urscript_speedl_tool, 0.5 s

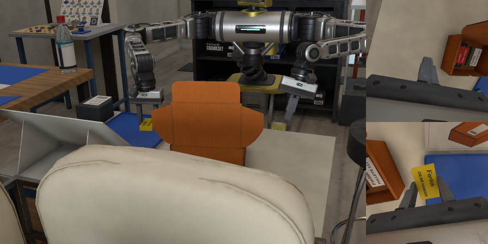R -142 529 1287, 0 100 0, -98 0 18, 43. L 316 489 1188, -30 93 -21, -94 -26 20, 0. Base. Camera 640, -2 38 92, 100 4 0

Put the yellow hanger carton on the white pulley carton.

speedl(in_tool([0.056, -0.286, 0.009, 0.00, 0.00, 0.00]), a=5) # right
rq_move(168) # right
speedl(in_tool([0.000, 0.000, 0.000, 0.00, 0.00, 0.00]), a=5) # left
rq_move(255) # left
set_base([0.000, 0.000, 0.000])
